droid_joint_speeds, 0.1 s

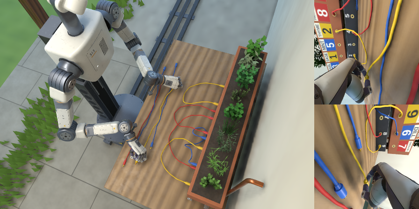R joints -8 29 -21 111 -32 -75 16, 440 -376 26, 1 -75 -67, 100 3 -1, 2, tips 18 33 107, 18 57 108, 7 43 64, -10 41 57, -22 41 51. L joints 4 16 -43 104 -42 -83 17, 467 192 22, 14 72 -68, -98 20 0, 3, tips 18 -33 106, 18 -58 108, 6 -44 63, -10 -41 56, -22 -41 51. Torso joints 779. Base. Camera 799 -553 1422, -26 35 -90, 91 40 -10

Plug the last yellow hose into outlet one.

[0.32, -0.13, -0.32, 0.16, 0.21, -0.15, -0.60, 1.00, 0.000, 0.000, 0.000, 0.000, 0.000, 0.000, 0.000, 0.000, 0.000, 0.000, 0.000, 0.000, 0.000, 0.000, 0.000, 0.04, 0.46, 0.23, 0.33, 0.81, 0.50, -0.35, 1.00, 0.000, 0.000, 0.000, 0.000, 0.000, 0.000, 0.000, 0.000, 0.000, -0.004, -0.014, -0.004, 0.000, 0.000, 0.000, 0.000, 0.000, 0.000, 0.00]
